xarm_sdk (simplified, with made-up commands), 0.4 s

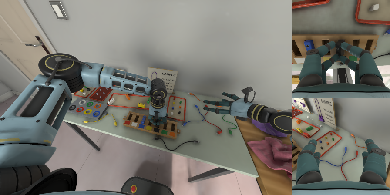R 531 -249 154, 70 54 -47, 61 -79 0, 112, tips 19 -66 131, 19 66 131, -19 66 131, -19 -66 131. L 421 20 47, 0 -9 -100, -3 -100 9, 11, tips 19 6 127, 19 -21 133, -19 -13 130, -19 2 124. Base. Camera 128 19 514, 69 16 -71, 22 -97 0
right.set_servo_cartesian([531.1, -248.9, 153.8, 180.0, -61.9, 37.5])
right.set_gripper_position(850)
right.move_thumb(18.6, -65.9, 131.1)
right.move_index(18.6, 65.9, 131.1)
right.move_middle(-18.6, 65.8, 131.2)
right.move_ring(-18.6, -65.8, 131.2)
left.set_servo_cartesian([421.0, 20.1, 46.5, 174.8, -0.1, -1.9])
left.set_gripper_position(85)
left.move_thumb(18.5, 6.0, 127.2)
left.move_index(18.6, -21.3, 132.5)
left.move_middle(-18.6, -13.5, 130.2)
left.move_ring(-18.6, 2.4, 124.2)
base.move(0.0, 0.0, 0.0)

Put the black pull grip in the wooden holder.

right.set_servo_cartesian([532.8, -249.8, 152.9, 180.2, -61.9, 37.3])
right.move_thumb(18.6, -65.8, 131.2)
right.move_index(18.6, 65.7, 131.2)
right.move_middle(-18.6, 65.7, 131.2)
right.move_ring(-18.6, -65.7, 131.2)
left.set_servo_cartesian([419.9, 16.4, 46.9, 176.0, -0.1, -1.9])
left.set_gripper_position(0)
left.move_thumb(18.6, 2.9, 126.7)
left.move_index(18.6, 0.9, 124.4)
left.move_middle(-18.6, 3.0, 123.3)
left.move_ring(-18.6, -0.8, 124.2)
base.move(0.1, -0.1, 0.0)
